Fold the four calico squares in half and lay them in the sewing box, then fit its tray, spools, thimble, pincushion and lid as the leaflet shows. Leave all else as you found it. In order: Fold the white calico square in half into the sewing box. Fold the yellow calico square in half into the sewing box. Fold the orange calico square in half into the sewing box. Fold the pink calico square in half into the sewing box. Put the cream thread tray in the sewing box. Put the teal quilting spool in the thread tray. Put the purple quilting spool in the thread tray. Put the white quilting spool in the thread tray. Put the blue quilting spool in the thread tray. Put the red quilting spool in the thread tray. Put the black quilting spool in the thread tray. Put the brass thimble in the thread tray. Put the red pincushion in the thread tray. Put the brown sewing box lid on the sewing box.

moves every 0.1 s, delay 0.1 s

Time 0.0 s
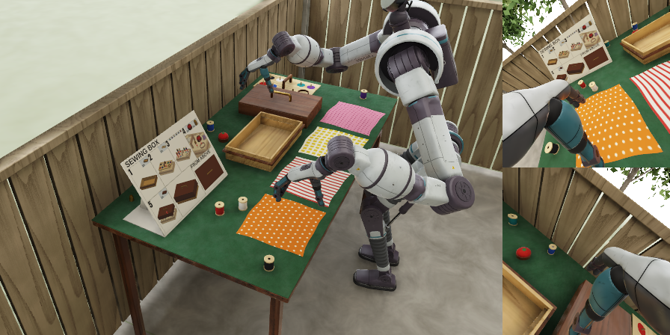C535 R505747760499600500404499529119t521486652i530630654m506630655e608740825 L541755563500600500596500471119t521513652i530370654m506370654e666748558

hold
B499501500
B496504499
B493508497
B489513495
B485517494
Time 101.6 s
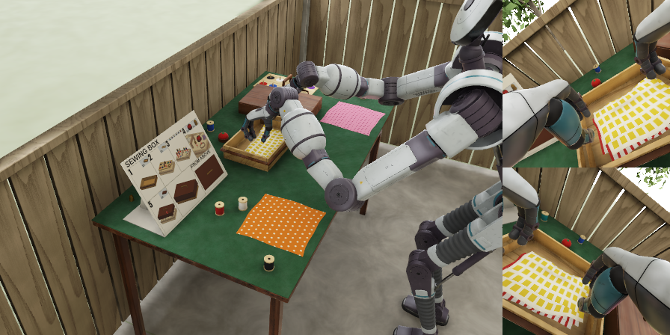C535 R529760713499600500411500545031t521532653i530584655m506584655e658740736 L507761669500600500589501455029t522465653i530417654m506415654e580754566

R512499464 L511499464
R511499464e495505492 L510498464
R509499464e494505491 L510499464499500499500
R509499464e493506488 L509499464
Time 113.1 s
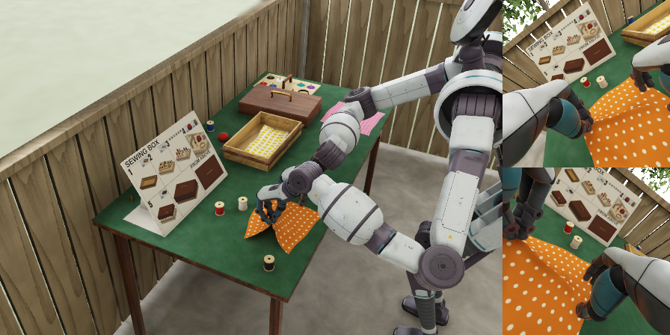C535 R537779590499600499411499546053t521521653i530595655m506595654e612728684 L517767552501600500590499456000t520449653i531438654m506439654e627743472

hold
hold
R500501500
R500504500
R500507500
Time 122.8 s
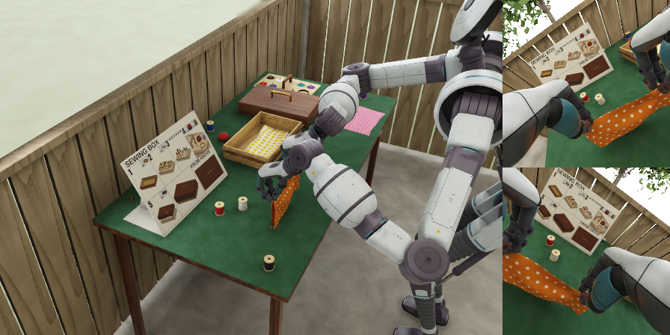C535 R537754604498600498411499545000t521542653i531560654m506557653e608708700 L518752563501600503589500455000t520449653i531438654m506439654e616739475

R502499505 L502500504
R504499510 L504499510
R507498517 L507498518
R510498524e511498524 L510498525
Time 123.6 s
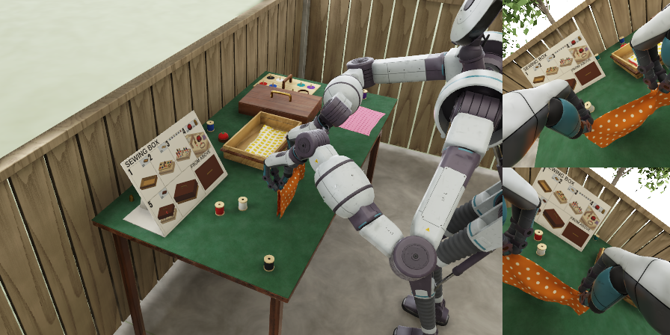C535 R543752620497600497411499545000t521542653i531560654m506557653e615708714 L524751579501600503589500455000t520449653i531438654m506439654e611742480

R513498533e520498530 L513499534
R512497534e521496529 L512498534
R513499534e523497529 L512499534
R512499534e524497529 L512499534
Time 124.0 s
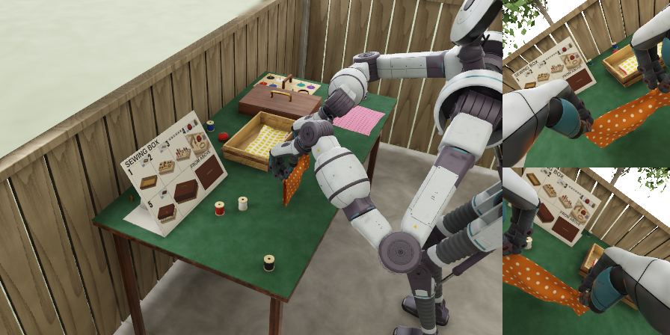C535 R549751635498600497411499545000t521542653i531560654m506557653e624707727 L529751594502600504589500454000t520449653i531438654m506439654e605746489

R512499534499500499500e525497528 L512499534
R511499535e526497528 L512499535
R511499535e527496527 L511499536
R511500536e528496526 L511500536
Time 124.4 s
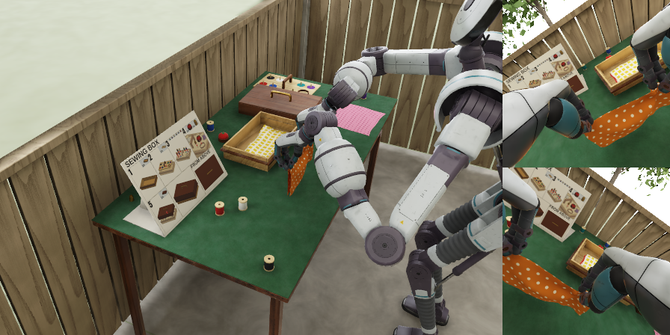C535 R554751650498600497410500545000t521542653i531560654m506557653e635705739 L535750609502600504589500454000t520449653i531438654m506439654e599751501

R511500537e530495525 L511500536
R512501538e532495525 L512500537
R512500538e533494524 L512500538
R512501538e534494523 L512500539
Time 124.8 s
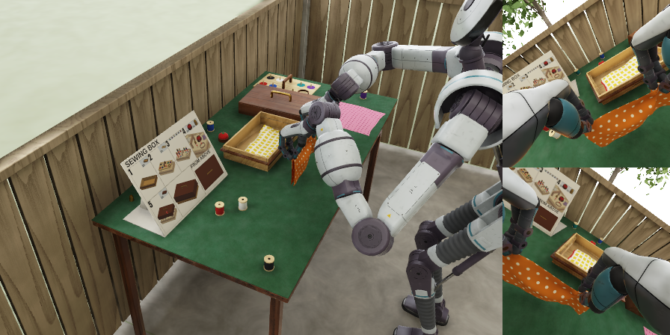C535 R559751666499600497410500545000t521542653i531560654m506557653e648703750 L540750625502600504589500454000t520449653i531438654m506439654e593755515

R511500538e534494521 L511499538
R511501537e533494519 L511500536
R510501534e531494516 L511501534
R509501531e529495514 L509501532
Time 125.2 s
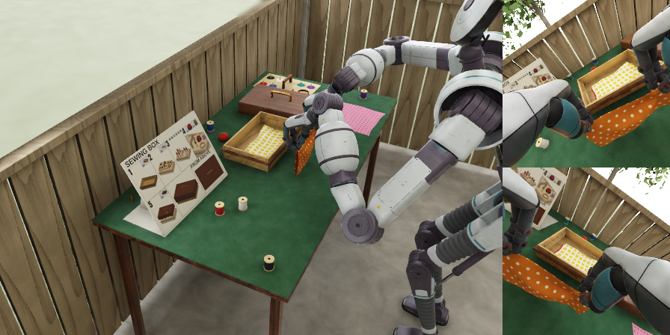C535 R564751683498600497410500545000t521542653i531560654m506557653e663701760 L544750641502600504589500454000t520449653i531438654m506439654e589759531

R507501528e525495511 L506501529
R503502526e521496509 L503502526
R493503523e511497505 L493503522
R486505519 L486505519
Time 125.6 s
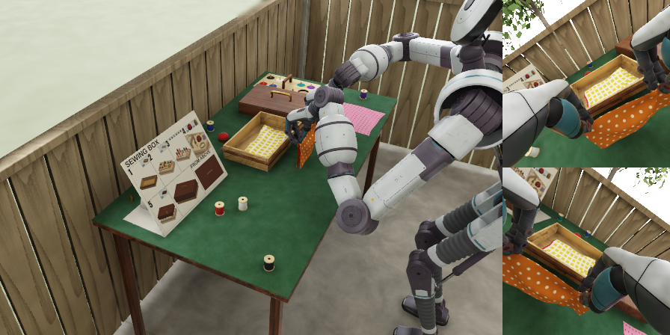C535 R566751695499600497411500545000t521542653i531560654m506557653e674698765 L546751653502600503589500454000t520449653i531438654m506439654e587760544

R486504512 L485504513
R491502507 L490501508
R497501503 L496501503
hold
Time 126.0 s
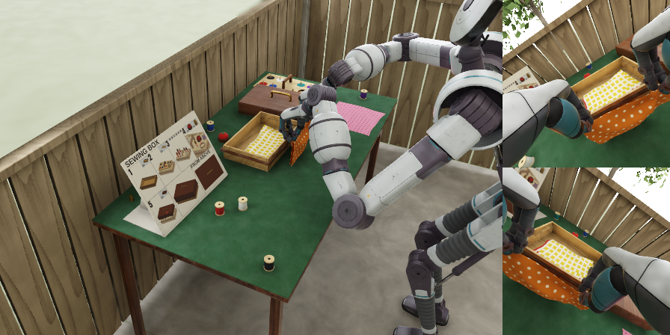C535 R561753700499600497410501545000t521542653i531560654m506557653e674699765 L541752658502600503589500454000t520449653i531438654m506439654e585759549

R500499500
L500500500
hold
hold
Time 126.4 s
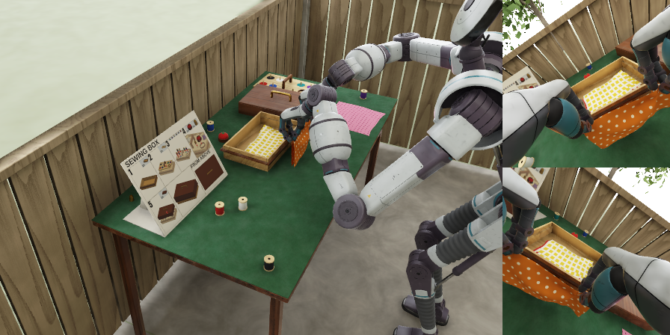C535 R561753700499600497411500545000t521542653i531560654m506557653e674699765 L541752658502600504589500454000t520449653i531438654m506439654e585759549

hold
hold
hold
hold
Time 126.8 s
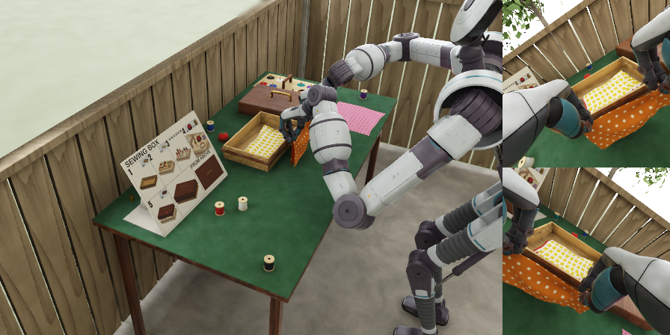C535 R561753700498600497411500545000t521542653i531560654m506557653e674699765 L541752658502600504589500454000t520449653i531438654m506439654e585759549

hold
R499502501 L498502501
R497503502 L496504502
R493506503 L492506504
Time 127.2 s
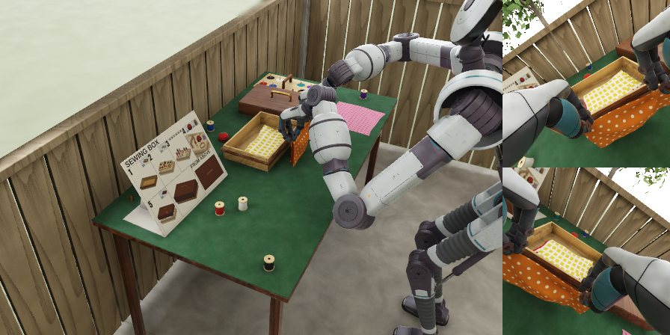C535 R560753700499600497410500545000t521542653i531560654m506557653e674699765 L541753659502600504589500454000t520449653i531438654m506439654e585759549

R490508505 L489508505
R488509507 L486510507500499500500
R487509507 L485511507
R486509508e494501497 L485511508500500500500
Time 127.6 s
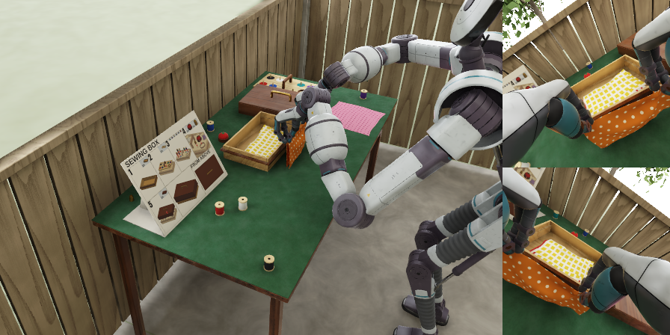C535 R556757702499600497410500545000t521542653i531560654m506557653e673700764 L535757661502600503589500455000t520449653i531438654m506439654e585759551

R486508508e493500497 L484510508
R485507507500501501500e493501497 L484508508
R485508508 L484508508
R484506508 L484507508
